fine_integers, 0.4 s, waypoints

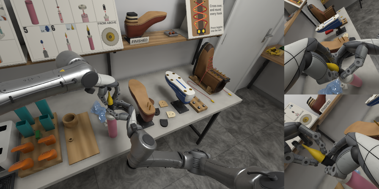R 626 8 218, 76 65 -4, 65 -76 0, 20, tips 15 30 134, 25 67 135, 7 67 135, -11 67 131. L 628 13 260, 1 1 -100, -28 96 1, 18, tips 16 -32 134, 26 -66 135, 7 -68 135, -11 -47 60. Base. Camera 176 118 713, 64 -37 -67, -44 -89 7
62615,828,21807,-18525,-6730,-17815,2028,1517,3008,13436,2540,6657,13534,653,6656,13507,-1091,6658,13144,62838,1270,25968,-4436,31038,114,1839,1552,-3207,13408,2576,-6574,13514,685,-6756,13530,-1063,-4695,6005,0,0,0

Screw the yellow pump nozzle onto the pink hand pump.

62516,743,21821,-18489,-6761,-17803,582,1921,5932,12339,2289,5260,12945,625,5649,13106,-1139,6211,12995,62932,1293,25981,8464,30266,41,414,1751,-5996,12400,2360,-5259,13074,609,-5431,12965,-1061,-4629,6037,-43,-53,2
